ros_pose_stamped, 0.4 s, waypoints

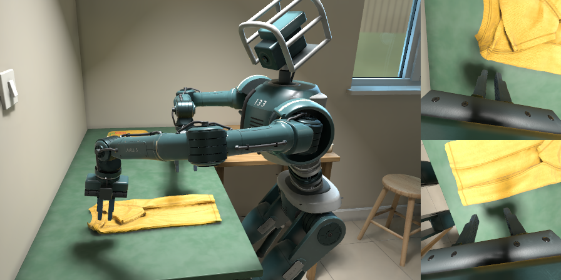R 337 -63 114, -2 17 -99, 100 3 -1, 54. L 588 172 79, 13 -5 -99, -99 -5 -13, 16. Base. Camera 436 1079 616, -15 -93 -33, -99 15 3
right_pose: {position: {x: 0.3368, y: -0.0635, z: 0.1137}, orientation: {x: -0.694, y: -0.715, z: -0.054, w: 0.063}}
right_gripper: {position: 0.0535}
left_pose: {position: {x: 0.5878, y: 0.1720, z: 0.0793}, orientation: {x: -0.720, y: 0.690, z: -0.066, w: 0.026}}
left_gripper: {position: 0.0163}
base: {forward: 0.0000, left: 0.0000, turn_left: 0.000}

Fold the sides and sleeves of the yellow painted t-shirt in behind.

right_pose: {position: {x: 0.3368, y: -0.0636, z: 0.1136}, orientation: {x: -0.694, y: -0.715, z: -0.054, w: 0.063}}
left_pose: {position: {x: 0.5889, y: 0.1427, z: 0.0629}, orientation: {x: -0.723, y: 0.689, z: -0.044, w: 0.033}}
left_gripper: {position: 0.0075}
base: {forward: -0.0002, left: 0.0001, turn_left: 0.000}
